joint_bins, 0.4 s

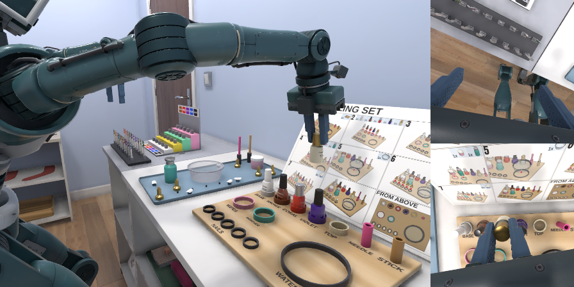R joints 119 62 -123 54 -72 75 -10, 547 -575 199, 30 0 -95, -3 -100 -1, 20. L joints 123 53 -101 112 -66 98 -122, 393 223 263, 0 0 -100, 0 -100 0, 110. Torso joints 342. Base. Camera -37 -863 335, 65 72 -23, 74 -67 -1

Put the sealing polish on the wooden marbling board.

107 151 128 115 126 108 123 3 128 128 128 128 128 128 128 255 128 128 128 128
